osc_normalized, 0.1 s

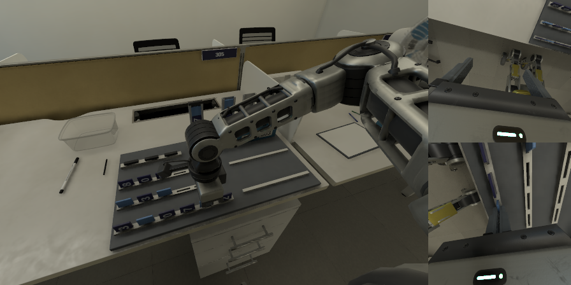R 349 -79 44, 0 1 -100, 100 0 0, 3. L 280 320 303, 0 0 -100, 0 -100 0, 110. Base. Head -18 42. Camera 120 -26 460, 71 -23 -67, -31 -95 0

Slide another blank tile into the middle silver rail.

[0.000, 0.000, 0.069, 0.000, 0.000, 0.000, 1.00, 0.000, 0.000, 0.000, 0.000, 0.000, 0.000, -1.00, 0.000, 0.000, 0.000, 0.000, 0.000]
